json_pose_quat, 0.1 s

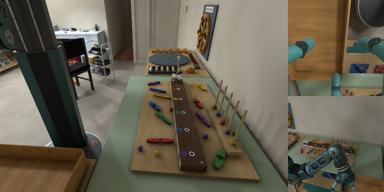R 501 -50 292, 0 0 -100, -68 73 0, 81, tips 0 -49 153, 42 25 152, -42 25 152. Base. Camera 954 391 476, -84 20 -51, 24 97 -1
{"arm": {"position": [0.501, -0.050, 0.292], "rotation": [0.001, -0.367, 0.930, 0.000], "gripper": 0.081, "thumb": [0.000, -0.049, 0.153], "index": [0.042, 0.025, 0.152], "middle": [-0.042, 0.025, 0.152]}, "base": [0.000, 0.000, 0.000]}

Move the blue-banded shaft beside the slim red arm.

{"arm": {"position": [0.502, -0.049, 0.292], "gripper": 0.082, "index": [0.043, 0.024, 0.152], "middle": [-0.043, 0.024, 0.152]}, "base": [0.003, 0.000, 0.121]}
